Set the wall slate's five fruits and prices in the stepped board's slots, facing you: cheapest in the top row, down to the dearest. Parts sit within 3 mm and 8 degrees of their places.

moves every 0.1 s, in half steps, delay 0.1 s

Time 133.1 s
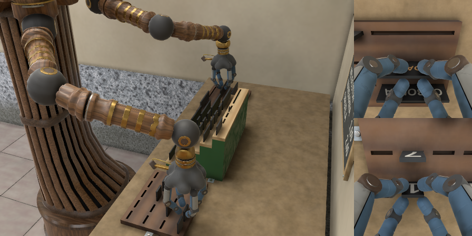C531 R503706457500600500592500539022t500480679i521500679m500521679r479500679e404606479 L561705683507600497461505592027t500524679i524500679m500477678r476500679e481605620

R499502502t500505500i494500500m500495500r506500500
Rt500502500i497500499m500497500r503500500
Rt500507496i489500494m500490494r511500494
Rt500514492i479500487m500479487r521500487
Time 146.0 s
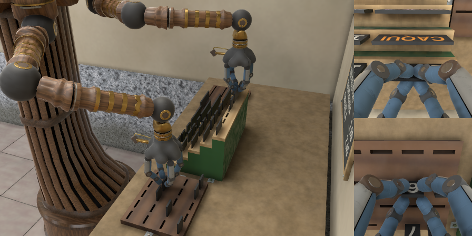C531 R486706493500600500592500540020t500481679i520500679m500521680r480500679e389599474 L562662587503600498460503592009t500514678i513502677m498486677r485499678e456587601

R497502503t500501500i498500499m500497499r502500499 Lt500502500i502499500m501498500r499501500
Rt500507496i488500494m500488494r511500494 L499498504t500502500i503499500m501498500r498501500
R499498502t500515492i477500487m500478487r522500487 L499496504t500506500i507499501m501494500r494501500
Rt500519488i472500482m501473482r527500482 Lt500508500i509498501m502491501r492502500
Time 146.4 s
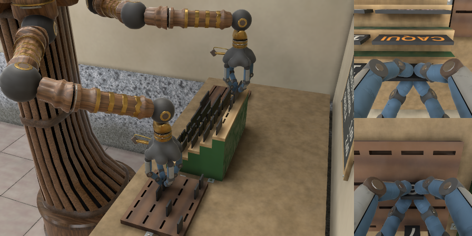C531 R486707493500600500592500540009t500485677i514499677m498514677r486501677e389600474 L562662587503600498460503592015t500518678i516502677m498483677r483499678e456587601

Rt500521487i471501480m502472480r529499480 L497494503t500507501i508498502m502493502r493501501
R499496502t500519488i474503482m502473481r527498481 L497484503t500503501
R499492502t500517489i476504484m502474483r526497483 L499472504
R499482502m503475483r525496483 L500464518
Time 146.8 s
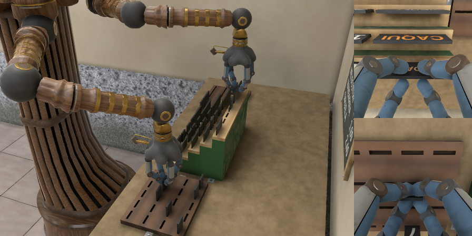C531 R486706493500600500592500540006t500487677i511498676m498513676r487502676e389599474 L562659587503600498460503592028t500524679i523500678m500476679r476500678e456586601

R499470504t500516490i478504485r524496484 L503462540e513480509
R499454504i478505486m503476484e504474501 L507466568e516478512
R502436507t500515490i479505486m503477484r523496484e504464501 L510470591e522482514
R512418513m503477485r523495485e513460503 L511476606e528488517
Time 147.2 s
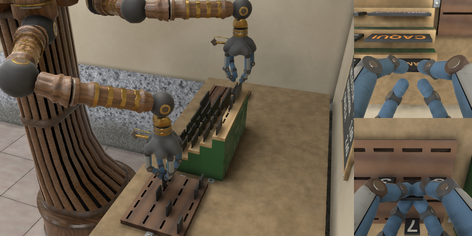C531 R486697494500600500592500540006t500487677i512498676m498513677r487502676e388593474 L564652600503600498460503592028t500524679i524500679m500476679r476500679e457581603

R523410525t500515491i480506487m503478486r522495486e525460508 L511482608e530492518
R537412537e540462511 L511484608e530490521
R547420546e554466518 L513486610e533490523
R556430554t500514491i481507488r522494486e565472523 L511490603e537496524
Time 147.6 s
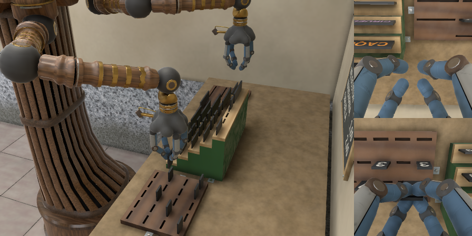C531 R494679501500600500592500540006t500487677i512498676m498513677r487502677e395584476 L567648623503600497461504592028t500524679i524500679m500476679r476500679e462577606

R561436558m503479486r521494486e571478525 L510492591502500501500e534500525
R562442560500502500500t499513492i482507489m503480487r520494487e576482529 L507494568e525502520
R565446562e577484533 L503494545e519502514
R567452564t499513492i483508489r520493487e579488537 L499496523
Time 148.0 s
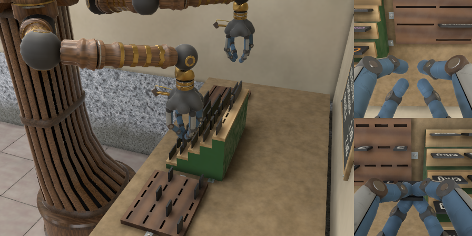C531 R508666513500600500592500539007t500487677i512498676m498513677r487501677e409578482 L570647638503600498461503592028t500524679i524500679m500476679r476500679e467576610

R568456565500500500500t499513492m504481488e582490543
R571460568t499513492r519493488e585494548
R573464569t499513492r519492488e584496552
R571470570e582500555
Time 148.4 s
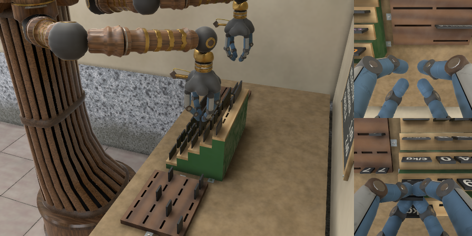C531 R524658527499600500592501539007t500487677i512499676m498513677r487501677e427575491 L570647639503600498461503592028t500524679i524500679m500476679r476500679e467576610

R573474572t499512492i483509489e581504560
R573482572e579508564
R568490568e575510566
R556504554t499513492i483510489r520491487
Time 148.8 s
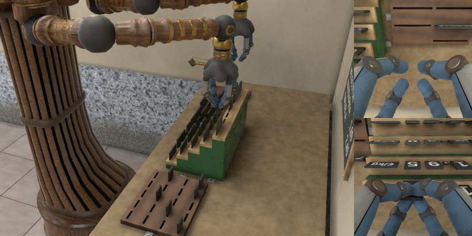C531 R540654542499600500592501539007t500486677i512499676m498513677r487501677e443575504 L570647639503600498461503592028t500524679i524500679m500476679r476500679e467576610

R541514541t499514491i482510488m505480487r521491486
R520522523
R506520508
R500510503
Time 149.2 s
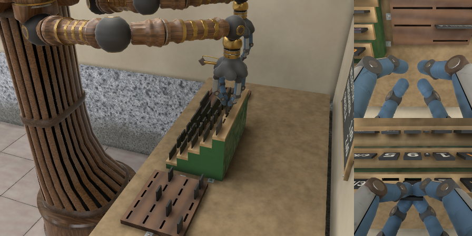C531 R546658547499600500592501539007t500487677i512499676m498513677r487501677e449579510 L570647639503600498461503592028t500524679i524500679m500476679r476500679e467576610

R497502503
Rt499514491i481511487m505479486
R497498503500502500500t499514491r521490485
Rt499514491
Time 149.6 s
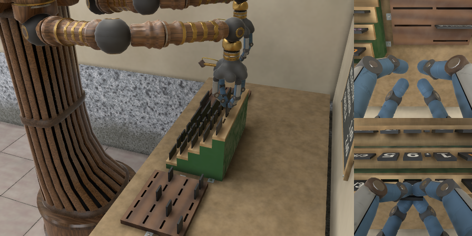C531 R546659547500600500592500538007t500487677i512499676m498513677r487501677e449579510 L570647639503600498461503592028t500524679i524500679m500476679r476500679e467576610

Rt499515491
R499498504t499515491i481512487r522490485
R499502507497496500500t499515491
R499506507494494500500t499515491m506478486r522489485
R500508506t499515491m506479486
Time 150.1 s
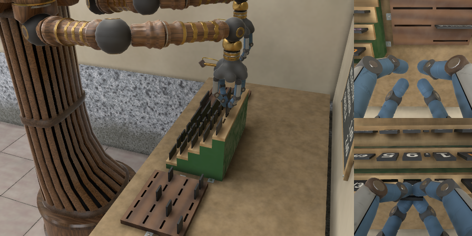C531 R547659548499600499592501540007t500487677i512499676m498513677r487501677e450579511 L570647639503600498461503592028t500524679i524500679m500476679r476500679e467576610

R499508504t498514491i482513488r521489486
R497508503t498514491m506479487
R497508503t498514491m506480487r521488486
R497508503t498514491e509508508
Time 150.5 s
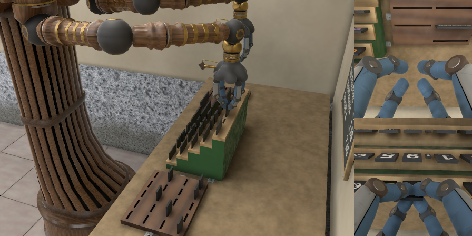C531 R547662548499600498591502541007t500487677i512499676m498513677r487501677e450581511 L570647639503600498461503592028t500524679i524500679m500476679r476500679e467576610

R499508504t498514492i483513489e506504508
Rt498514491r520488486
R497500503t498513492
Rt498513492r520488487
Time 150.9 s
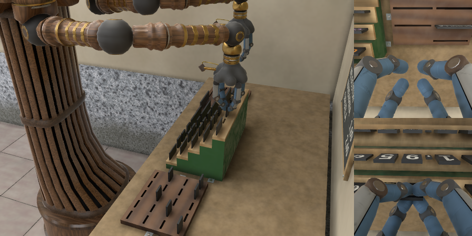C531 R547663548499600498591502540007t500487677i512499677m498513677r487501677e450580511 L570647639503600498461503592028t500524679i524500679m500476679r476500679e467576610

Rt498513492
Rt499510494i487504492m504485491r515496491
Rt500504498i495503497m502495497r505497497
R500498503t500499500i501500500m500501500r499500500
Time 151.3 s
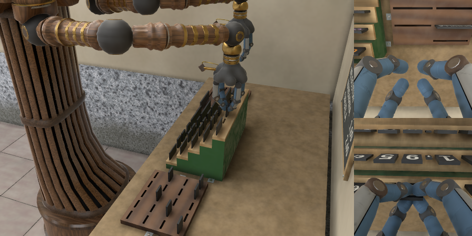C531 R547663548499600498591502541007t500486677i512498677m498513677r486501677e450580511 L570647639503600498461503592028t500524679i524500679m500476679r476500679e467576610

Rt500499500m500501500
R497498503t500498500i502501500m501502500r499499500
Rt500498500i503501500m501502500r498499500
Rt500494500i507502500m501506500r494499500
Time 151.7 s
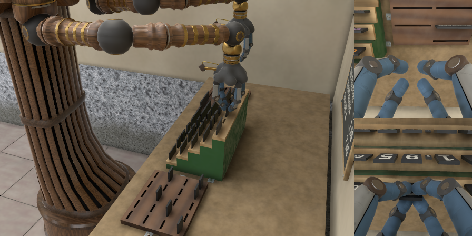C531 R547663548499600498591502541012t500484678i514498677m498516677r484502677e450580511 L570647639503600498461503592028t500524679i524500679m500476679r476500679e467576610

R499496502t500492501i510502502m502508501r492498501
R499494502r492499501
R497484503t500497501i505501502r496499502
R496472502m501502501r499500501
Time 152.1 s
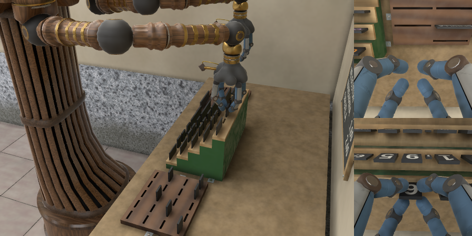C531 R547662548499600498591502541027t500476679i523500678m499523678r476500678e450580511 L570647639503600498461503592028t500524679i524500679m500476679r476500679e467576610

R494460495
R490456481
R477460456e480486480
R464472432e462486464
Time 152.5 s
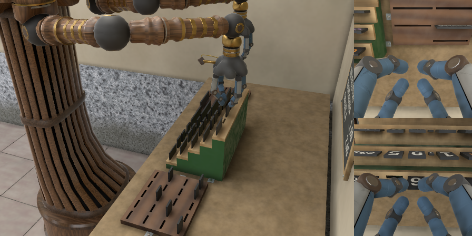C531 R544653543499600498591502541028t500476679i524500679m500524679r477500679e446576508 L570647639503600498461503592028t500524679i524500679m500476679r476500679e467576610

R457488415e457496457
R457500409502500501500e453506456
R457506406e452508458
R456512408e455514460
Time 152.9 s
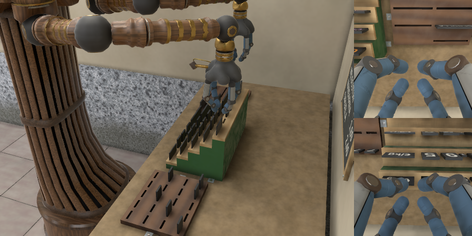C531 R535653523499600499591501541028t500476679i524500679m500524679r477500679e434574497 L570647639503600498461503592028t500524679i524500679m500476679r476500679e467576610

R456518411500500500500e454518462
R456522411e458520466
R456524411500502500500e458522469
R457526412e463522473
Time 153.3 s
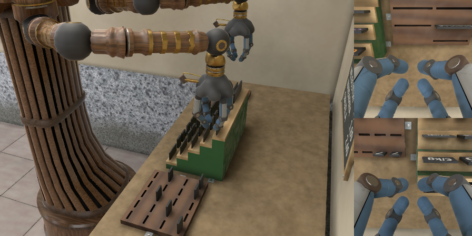C531 R525658503499600499592501540028t500476679i524500679m500524679r477500679e422577488 L570647639503600498461503592028t500524679i524500679m500476679r476500679e467576610

R457528412e461524474
R459530413500500500500e462526477
R459536413e465530480
R460538415e472532483
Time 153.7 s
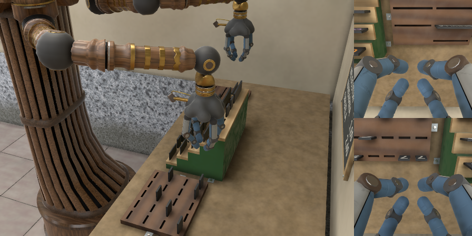C531 R516665483500600500592500540028t500476679i524500679m500524679r477500679e412582482 L570647639503600498461503592028t500524679i524500679m500476679r476500679e467576610

R459540416e471532485
R458544418500502500500e476532487
R459548419e479534490
R462552422498500499500e484542491
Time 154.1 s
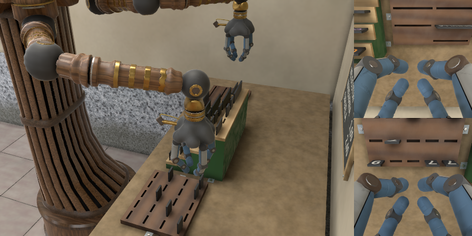C531 R508676464499600501592500539028t500476679i524500679m500524679r477500679e405588479 L570647639503600498461503592028t500524679i524500679m500476679r476500679e467576610

R464558426e487546494
R466562430e497544497
R471572442e504548501
R476576455
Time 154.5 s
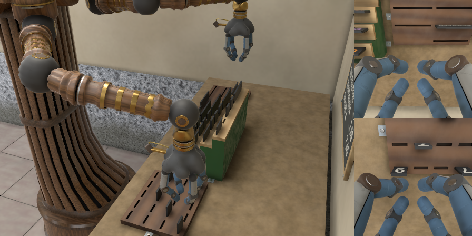C531 R500690449500600501592500540028t500476679i524500679m500524679r477500679e402597477 L570647639503600498461503592028t500524679i524500679m500476679r476500679e467576610

R486570474
R494558492
R499540502
R500524503
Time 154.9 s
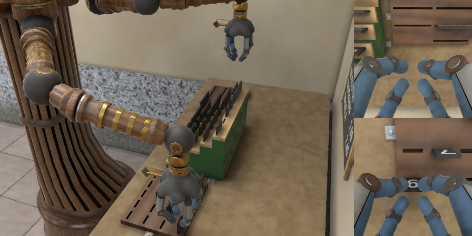C531 R498704444500600500592500540028t500476679i524500679m500524679r477500679e402606478 L570647639503600498461503592028t500524679i524500679m500476679r476500679e468576610

R499512504
hold
hold
hold
hold
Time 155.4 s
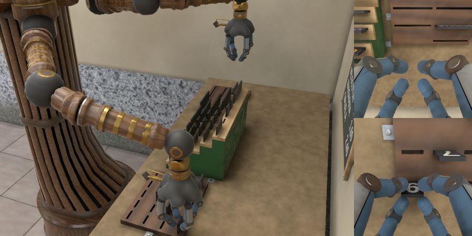C531 R499706445500600500592500540028t500476679i524500679m500524679r477500679e403607478 L570647639503600498461503592028t500524679i524500679m500476679r476500679e467576610

R497498503t500503500i497500500m500497500r503500500
R497500503t500505500i495500500m500495500r505500500
R497502503t500505500m500495500r505500500
Rt500505500i495500500m500495500r505500500
R500500503t500505500i495500500m500495500r505500500
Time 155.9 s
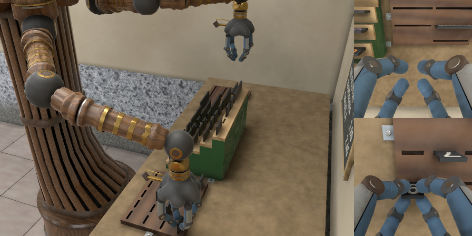C531 R498706445500600500592500540018t500482679i519500679m500519679r481500679e403608478 L570647639503600498461503592028t500524679i524500679m500476679r476500679e468576610

Rt500504498i494500497m500494497r506500497
Rt500511494i483500491m500483491r517500491
Rt500517489i475500483m500475483r525500483
R497496503t500515491i478501486m501478486r523499486
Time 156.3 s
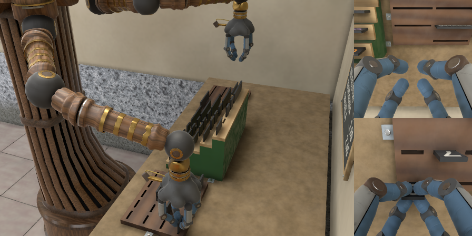C531 R499707445500600500592500540008t500486677i513498677m499513677r486502677e403608479 L570647639503600498461503592028t500524679i524500679m500476679r476500679e468576610

R497492503t500514491r522497486e512496505
R497482503t500514491i481503488
R499468502m502479487
R499452502i481504488r522496486
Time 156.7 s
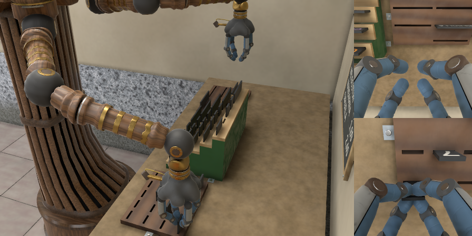C531 R498704445500600500592500539007t500487677i512498676m499513677r487502677e402605478 L570647639503600498461503592028t500524679i524500679m500476679r476500679e468576610

R499436504
R500424518e498460499
R502418537i481505488m503480487r522495486e500454497
R507420556e500458500
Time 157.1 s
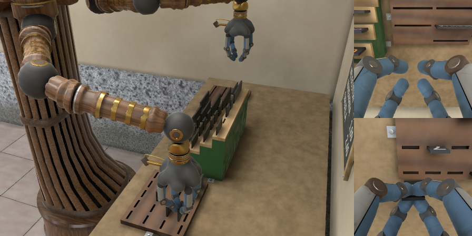C531 R499688448500600499592500540007t500487677i512498676m499513677r487502677e400596477 L570647639503600498461503592028t500524679i524500679m500476679r476500679e468576610

R509426572e504466501
R517428581r521494486e512464505
R520438587e519466509
R523444589i482506488r521493486e529468512
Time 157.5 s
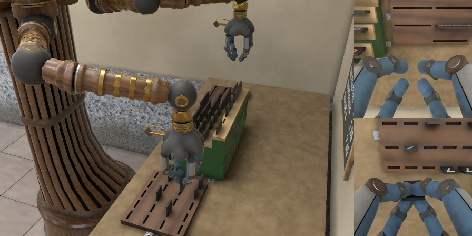C531 R502674464500600499592500540007t500487677i512498676m499513677r487502677e399586477 L570647639503600498460503592028t500524679i524500679m500476679r476500679e468576610

R526442589e531472514
R527444590e535478515
R530448590e542478518
R534452591i482507488m504480487r521492486e550480522
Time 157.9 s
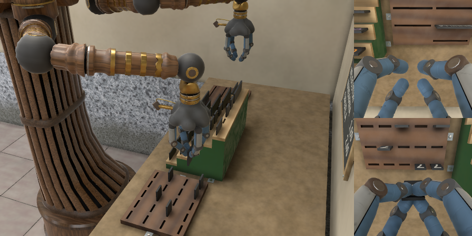C531 R509662483500600499592500540007t500487677i512498676m499513677r487502677e405579480 L570647639503600498461503592028t500524679i524500679m500476679r476500679e467576610

R537454591e553482525
R540458591e557482529
R541460589t499514491r521491485e562484533
R544462589e565490535
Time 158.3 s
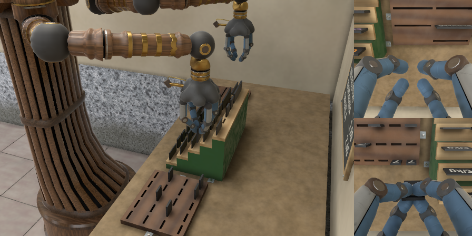C531 R518653502500600500592500539007t500487677i512499676m499513677r487501677e415574485 L570647639503600498461503592028t500524679i524500679m500476679r476500679e467576610

R548464587e571492541
R553470589i482508488r522490485e574494546
R553474589500502500500t499515490m505479486e571496549
R557484587e573504553
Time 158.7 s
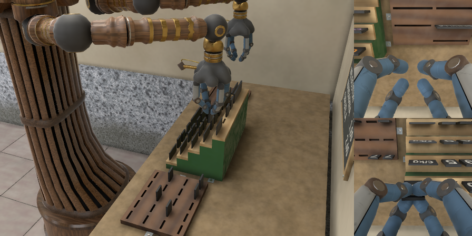C531 R530647521499600500592501539007t500487677i512499676m499513677r487501677e429571494 L570647639503600498461503592028t500524679i524500679m500476679r476500679e467576610

R558494580e573508556
R548510566t499515490i481509487r522489484
R536524547
R519540524t499516490i480509487m505478485r523489484
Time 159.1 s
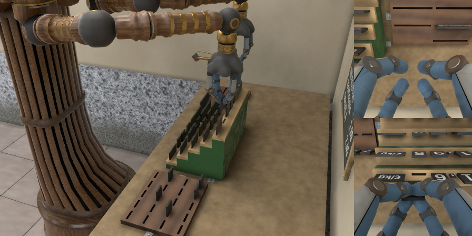C531 R541649535499600499592501539006t500487677i512499676m499513677r487501677e442573504 L570647639503600498461503592028t500524679i524500679m500476679r476500679e467576610

R505548510t499516490
R499540504t499517489i480510486m506477485r524489483
R497526503t499517489r524488483e509516505
R497510503t499517489
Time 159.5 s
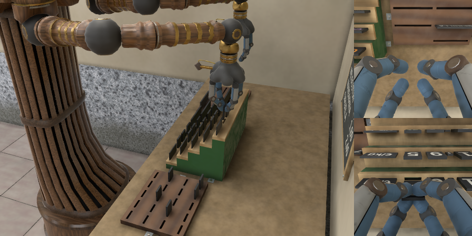C531 R542658536499600500592501539006t500487677i512499676m499513676r487501677e443578504 L570647639503600498461503592028t500524679i524500679m500476679r476500679e467576610

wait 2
R497498503
hold
Rt499517489i480511487m506478485r524487483
R499500502501500498500
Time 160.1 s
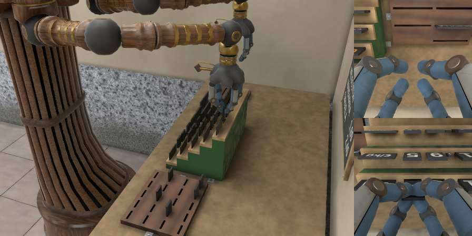C531 R542659536500600500592501539006t500487677i512499676m499513676r487501677e443578504 L570647639503600498461503592028t500524679i524500679m500476679r476500679e467576610

R499504502t499517489m507478485r524486483
R497506500500500497500t499517489
R497508503t499517489i480512487
R497508503t499517489
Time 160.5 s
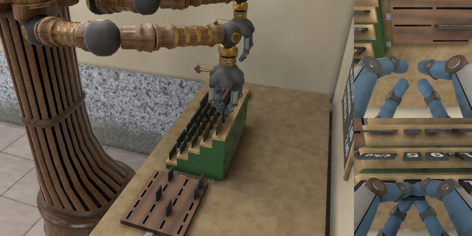C531 R542660536501600500592499539006t500487677i512499676m499513676r487501677e442579503 L570647639503600498461503592028t500524679i524500679m500476679r476500679e467576610

R497510503t499517489
R499510502t499517489r524485483
R499510502t499516489
R497506503t499516489i481512487
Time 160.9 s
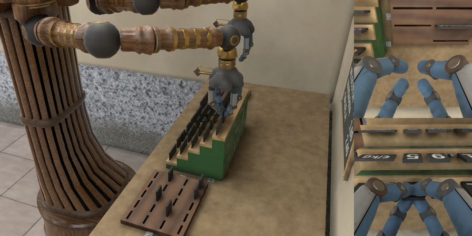C531 R542662536501600500592499539006t500487677i512499676m499513676r487501677e442580503 L570647639503600498461503592028t500524679i524500679m500476679r476500679e467576610

Rt498517489
Rt498517489m508478485
Rt498518489i480513486m508477485r525485482
Rt498518488m508477484
Rt499509495i489504494m504488493r514495492
R499498502t500499500i499500500m500499500r501500500
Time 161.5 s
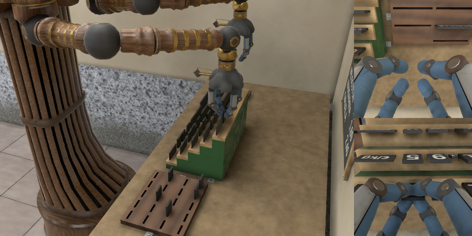C531 R542663536501600500592499539006t500487677i512499676m499513676r487501677e442581502 L570647639503600498461503592028t500524679i524500679m500476679r476500679e467576610

Ri501500500m500501500r499500500
Rt500498500i502501500m500502500r498499500
R497498503t500498499i502501499m501502499r498499499
Rt500498500i503501500m501503500r498499500
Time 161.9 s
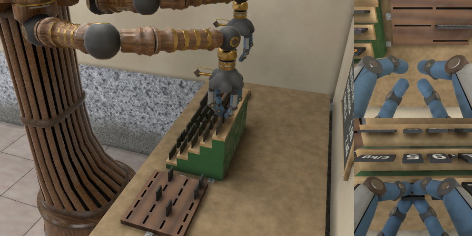C531 R542663536501600500592499539012t500484677i514498677m498515677r484502677e442581502 L570647639503600498461503592028t500524679i524500679m500476679r476500679e467576610

Rt500494501i508502501m502507501r493498501
R500494503t500492501i510503502m502508501r491498501
R500488503t500494501i507502502m501506501r493499501
R497478503m500503501r497500501
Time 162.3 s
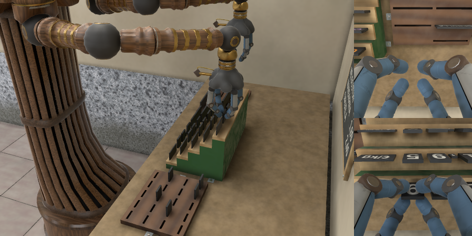C531 R542662536501600500592499539026t500477678i523500678m500522678r477500678e442580503 L570647639503600498461503592028t500524679i524500679m500476679r476500679e467576610

R493462505t500500501e503484505
R486444507m500501501e496474502
R466434515e483464493
R439434527e468460482
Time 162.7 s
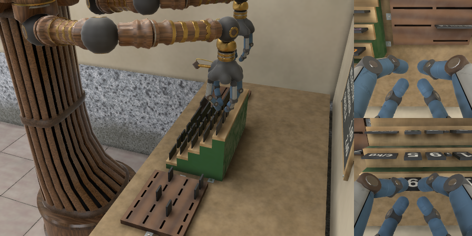C531 R539652537501600500592499539028t500476679i524500679m500524679r476500679e439574501 L570647639503600498461503592028t500524679i524500679m500476679r476500679e467576610

R421444532e459466474
R416460535502500501500e459474474
R428474530e465480480
R449486522e476488487
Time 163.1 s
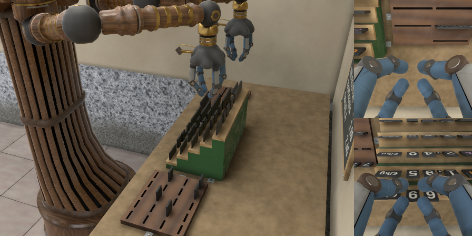C531 R522643543502600500592498539028t500476679i524500679m500524679r477500679e428565495 L569647639503600498461503592028t500524679i524500679m500476679r476500679e467576610

R471494515
R488498508
hold
hold
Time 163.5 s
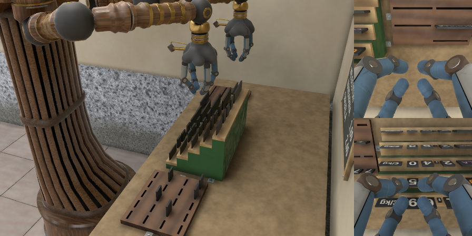C531 R519642545501600500592499539028t500476679i524500679m500524679r477500679e426564494 L570647639503600498460503592028t500524679i524500679m500476679r476500679e467576610

hold
hold
hold
hold
